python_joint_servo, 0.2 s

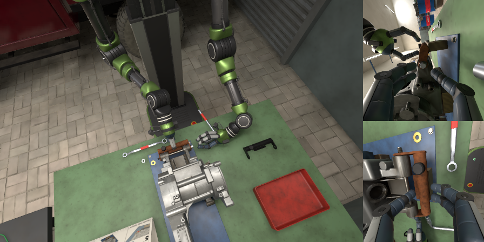R joints -22 -13 108 -27 -44 -147, 483 -111 886, 27 0 -96, -96 0 -27, 30, tips 0 -24 146, 12 23 146, -12 22 146. L joints 2 15 49 57 -67 -125, 527 16 865, 0 -100 0, 26 0 -97, 28, tips 0 23 145, 12 -22 147, -12 -22 147. Torso joints 725. Base. Camera 770 -122 1682, -43 10 -90, 33 94 -5
right.servo_j([-0.384, -0.234, 1.883, -0.468, -0.765, -2.568])
right.gripper.move(0.030)
right.move_thumb(0.000, -0.024, 0.146)
right.move_index(0.012, 0.023, 0.146)
right.move_middle(-0.012, 0.022, 0.146)
left.servo_j([0.043, 0.267, 0.858, 0.995, -1.173, -2.180])
left.gripper.move(0.028)
left.move_thumb(0.000, 0.023, 0.145)
left.move_index(0.012, -0.022, 0.147)
left.move_middle(-0.012, -0.022, 0.147)
torso.move(0.725)
base.move(0.000, 0.000, 0.000)

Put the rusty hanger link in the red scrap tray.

right.servo_j([-0.376, -0.227, 1.862, -0.457, -0.750, -2.577])
right.move_thumb(0.000, -0.025, 0.145)
right.move_index(0.012, 0.024, 0.146)
right.move_middle(-0.012, 0.023, 0.146)
left.move_middle(-0.012, -0.023, 0.147)
